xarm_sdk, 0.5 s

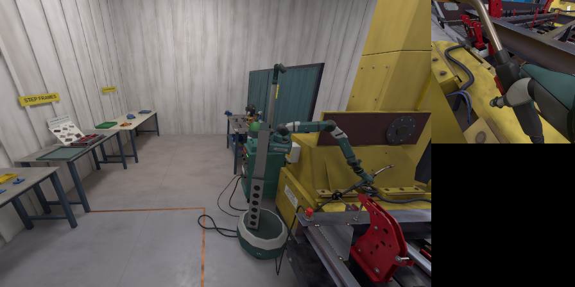R 767 -13 975, 28 46 -84, 71 -69 -14, 12, tips 20 28 128, 29 69 124, 5 39 101. Base. Camera -59 -1537 1804, -29 88 -37, 95 31 0
arm.set_servo_cartesian([767.2, -12.6, 975.4, -170.6, -31.5, 41.1])
arm.set_gripper_position(102)
arm.move_thumb(20.0, 27.6, 127.8)
arm.move_index(29.1, 68.9, 124.0)
arm.move_middle(5.4, 39.3, 100.6)
base.move(0.0, 0.0, 0.0)

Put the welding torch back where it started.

arm.set_servo_cartesian([769.4, -12.6, 926.4, -170.9, -31.6, 41.3])
arm.set_gripper_position(0)
arm.move_thumb(15.8, 41.5, 125.4)
arm.move_index(29.1, 68.9, 125.0)
arm.move_middle(6.1, 30.9, 88.3)
base.move(-0.1, 0.0, 0.0)
